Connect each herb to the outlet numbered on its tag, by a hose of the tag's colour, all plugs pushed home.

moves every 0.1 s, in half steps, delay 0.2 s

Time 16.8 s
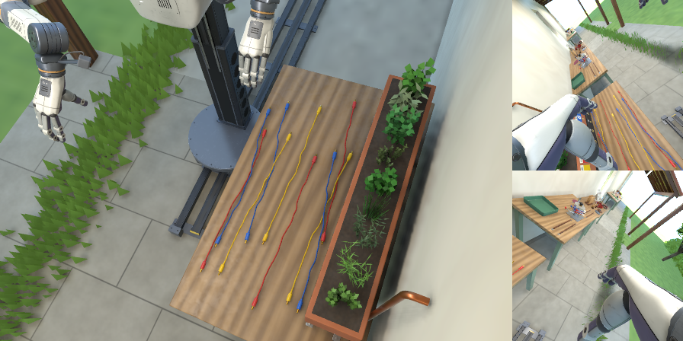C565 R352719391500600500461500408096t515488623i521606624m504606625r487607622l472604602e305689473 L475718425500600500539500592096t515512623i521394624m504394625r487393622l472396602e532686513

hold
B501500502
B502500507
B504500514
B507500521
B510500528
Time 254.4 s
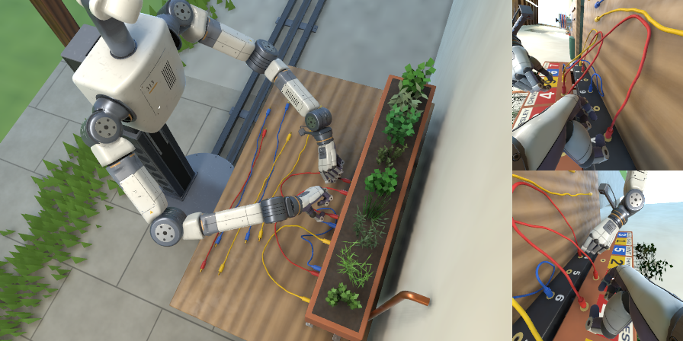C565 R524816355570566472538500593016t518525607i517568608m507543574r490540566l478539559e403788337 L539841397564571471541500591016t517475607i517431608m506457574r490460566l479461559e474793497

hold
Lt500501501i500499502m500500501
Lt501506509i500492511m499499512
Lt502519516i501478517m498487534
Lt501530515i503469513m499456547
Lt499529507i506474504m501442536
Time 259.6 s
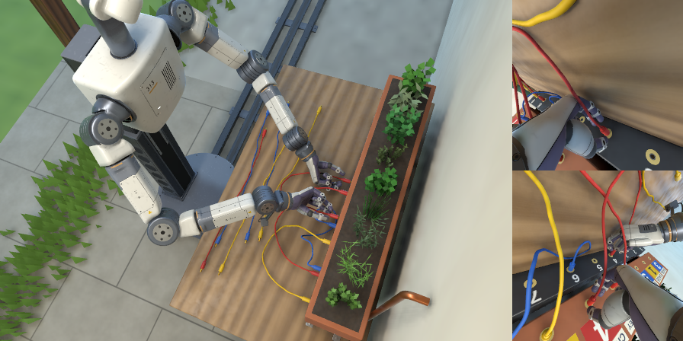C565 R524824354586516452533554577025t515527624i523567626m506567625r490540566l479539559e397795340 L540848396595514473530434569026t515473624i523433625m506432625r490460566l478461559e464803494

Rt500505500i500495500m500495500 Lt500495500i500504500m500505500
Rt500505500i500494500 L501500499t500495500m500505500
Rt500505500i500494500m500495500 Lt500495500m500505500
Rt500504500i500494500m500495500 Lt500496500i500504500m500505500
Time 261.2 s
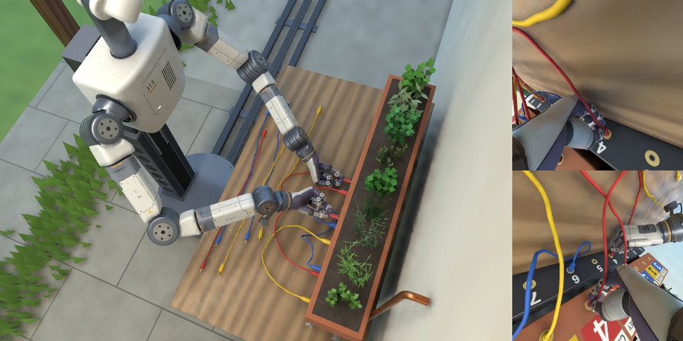C565 R523824354586516452533554577000t515539624i524550625m506556626r490540563l479540556e397795339 L540848396595514473530434569000t515458624i524443626m505451624r490460564l479461557e464802494

Rt503522491i496490496m499487494r500500497l500500498 Lr500500497
Rt503523491l500500498 Lr500500497l500500498
Ri497489495m499487493r500501497l500501498 Lr500499497l500500498
Rl500501498
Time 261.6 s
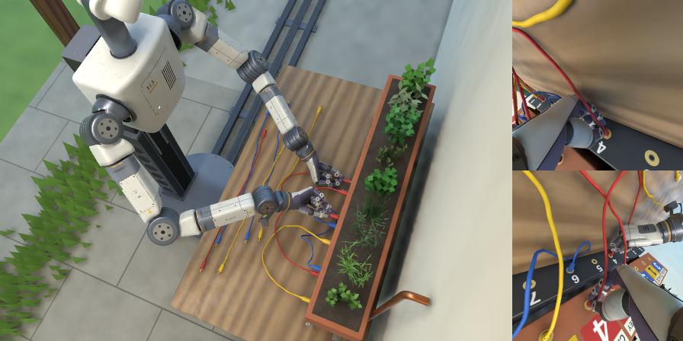C565 R523824355587516453532554577000t514539624i523550625m506556626r490540559l479540553e397795339 L540848396595514473530434569000t515458624i524443626m505451624r490460560l479461554e464802494

R501498499 L501498501
R501494499 L501496501r500499498l500499499
R504492496i497493497m500485493r500501499l500501499 L506494500
R508494494 L510496498l500499499
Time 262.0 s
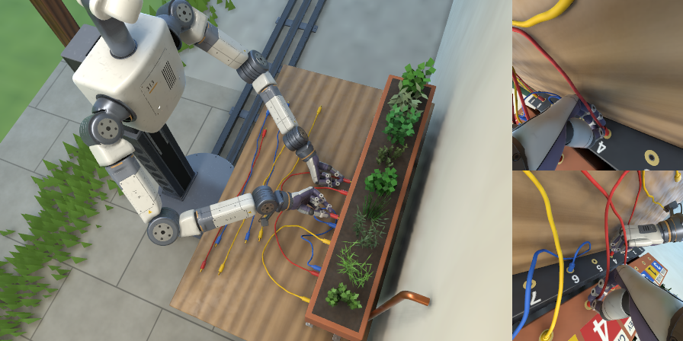C565 R523824354587516452532554577000t514540624i524546624m505556626r490541557l478541551e397795339 L540848397595515473530434569000t515458624i524442626m505450624r490459558l479461553e464802494

R511500491 L514498496t501489496i499507498r499499499l500499499
R515502489r499502499 L518498495t501487495i498508497m500505498
Lt502485494i498509497m500506497r499499499l500499499
L515500495t502483493i498511496m500507496r500499499
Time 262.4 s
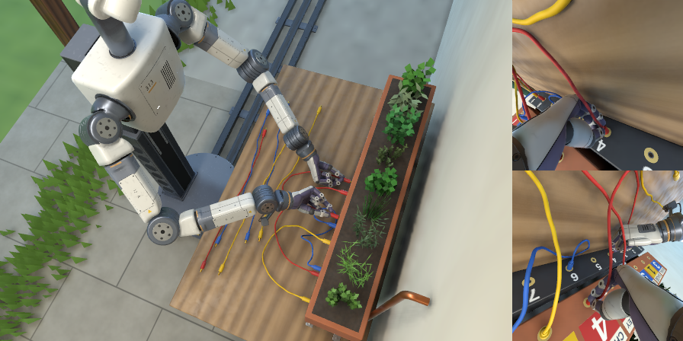C565 R524823354587516453532554578000t515541624i524545624m506557627r490542556l478542551e397794339 L540848397595515473530434569000t515457624i524442626m505450624r490458557l478459551e465802494

L515502495t502481492i498512496m500507496
Lt502479490i497513495m499508495r500499500
hold
Lt502480491
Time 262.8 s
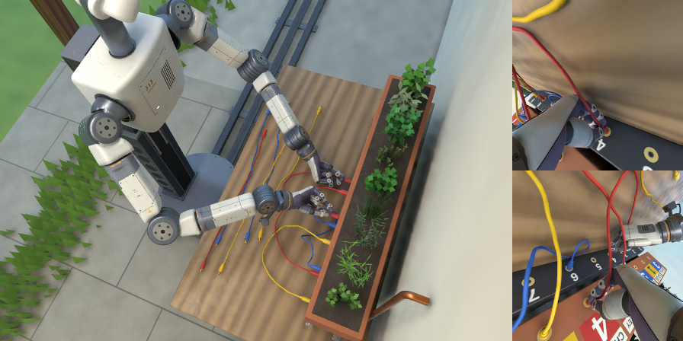C565 R524823354587516453532554578000t514541624i524545624m506557627r490543556l478542550e398794339 L541847397595515473530434569000t516456623i525442626m506451624r490457556l478459551e466801493

R514506488
R512508487
R515510484 L517502493
R519508482 L522502490
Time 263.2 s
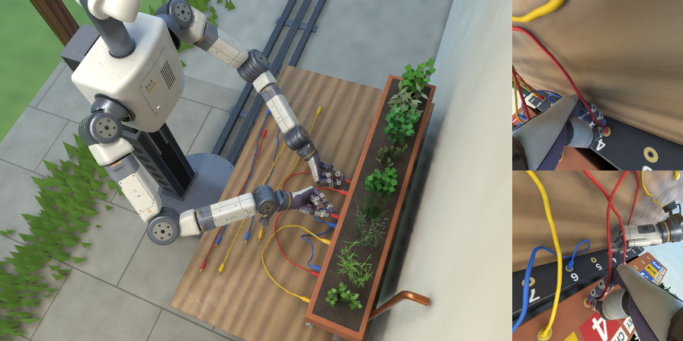C565 R524823354587516453532554578000t514541624i524545624m506557627r490543556l478542550e398794339 L541847397595515473530434569000t515455623i525442626m504452623r490457556l478458551e466801493

R524506479 L528500490
R530506476 L535500488
R531508474 L538500491
R524508476 L538500494
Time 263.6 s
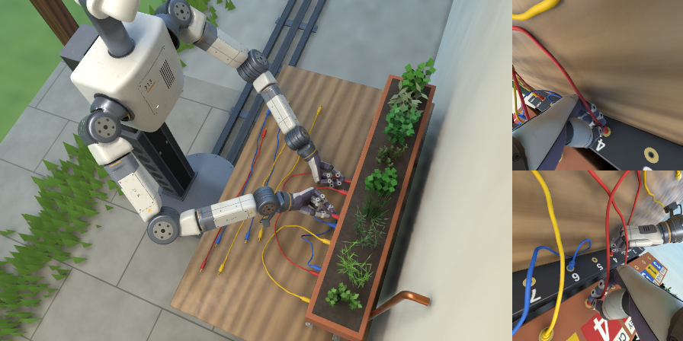C565 R525823353587516453532554578000t514542623i523545624m506558628r490543556l478542550e399793339 L541848396595515473530435569000t515454623i525441626m504451623r490457556l478458551e466801492

R526506477 L538500491
R526504480 L533496487
R527506482 L533498484
R527510482 L533504484
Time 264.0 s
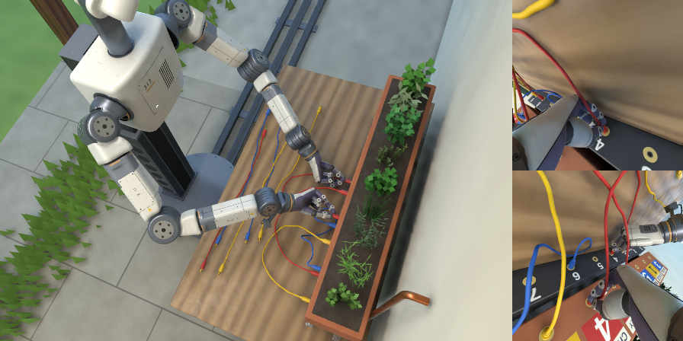C565 R525823353587516453532554578000t513543623i523545624m506559627r490543556l478542550e400792339 L542847396595516473531435569000t515452622i526441626m504452623r490457556l478458551e467800492

hold
R526510480 L535502488
R526508480
hold
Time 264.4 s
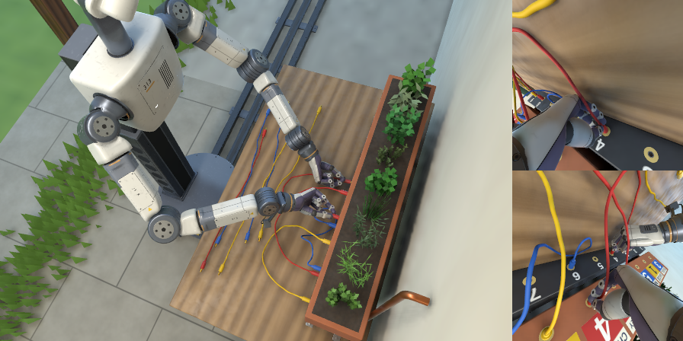C565 R525823353587516453532554578000t513542623i523545624m506558627r490543556l478542550e400793339 L542847396595515473531434569000t515452622i526441626m504452623r490457556l478458551e467800491

hold
L517500493
L503498497
L500502497
hold
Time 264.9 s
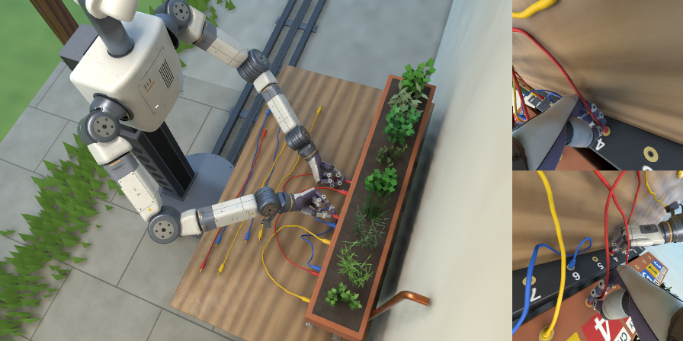C565 R525823353587516453532554578000t513542623i523545624m506558627r490543556l478542550e400793339 L542847396595515473530434569000t515452622i526441626m504452623r490457556l478458551e467800492

L508506497t502490496i496511497m501504499
L512506495t502488495i496512496m501505498
Lt502490496i497511496m501504498
Lt502486494i497512495m500506496
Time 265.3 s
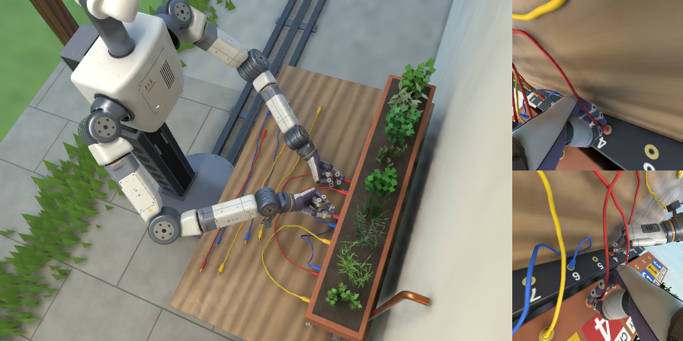C565 R526823353587516453532554578000t513542623i523545623m506558627r490543556l478542550e399793339 L541846396595514473530434569000t515453622i525441626m505452624r490457556l478458551e466801493

Lt502484493i496513495m500507496
L512506495t502482492i496514495m499508496
hold
L505506497
L500506500t502483492
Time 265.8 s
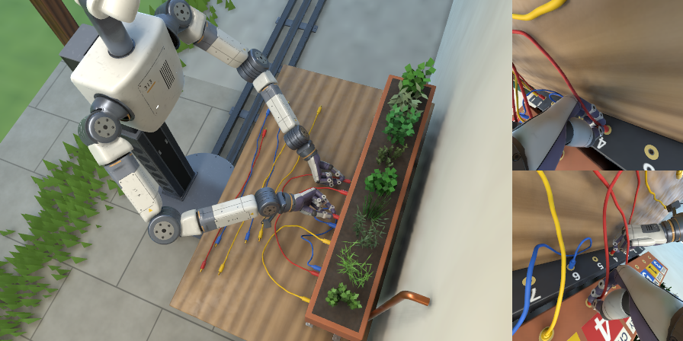C565 R526823353587516453532554578000t513542623i523545623m506558627r490543556l478542550e400793339 L541846396595514473530434569000t515453623i525442626m504453624r490457556l478458551e466801493

L497508500t502492495i497508496m501501498r500501502l500501501
L494508500t500509501i499498499m501490501r500501504l501501503
L496510499t499522503i502487501m501481502r500502508l501502507
L501512499t498525504i501486502m501481503r500501505l501501505
